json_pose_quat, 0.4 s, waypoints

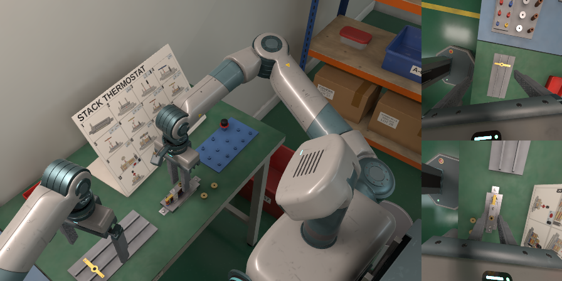R 496 -8 59, 0 0 -100, 99 13 0, 33. L 425 299 171, 0 0 -100, 90 43 0, 128. Base. Camera -79 407 1026, 49 -46 -74, -69 -72 -1
{"right": {"position": [0.496, -0.008, 0.059], "rotation": [0.002, -0.661, -0.750, 0.001], "gripper": 0.033}, "left": {"position": [0.425, 0.299, 0.171], "rotation": [0.001, -0.532, -0.846, 0.002], "gripper": 0.128}, "base": [0.000, 0.000, 0.000]}

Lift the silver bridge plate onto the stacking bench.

{"right": {"position": [0.494, -0.006, 0.059], "rotation": [0.002, -0.664, -0.748, 0.001], "gripper": 0.010}, "left": {"position": [0.425, 0.298, 0.171]}, "base": [0.000, -0.001, 0.000]}
